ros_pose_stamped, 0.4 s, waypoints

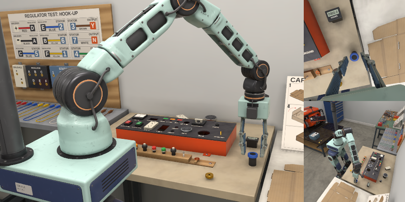R 488 -341 61, 0 0 -100, 0 -100 0, 50. Base. Camera -578 -494 560, 86 43 -28, 43 -90 -6
pose: {position: {x: 0.4878, y: -0.3412, z: 0.0611}, orientation: {x: -1.000, y: 0.002, z: 0.002, w: 0.000}}
gripper: {position: 0.0499}
base: {forward: 0.0000, left: 0.0000, turn_left: 0.000}

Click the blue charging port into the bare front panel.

pose: {position: {x: 0.4878, y: -0.3412, z: 0.0561}, orientation: {x: -1.000, y: 0.002, z: 0.002, w: 0.000}}
gripper: {position: 0.0209}
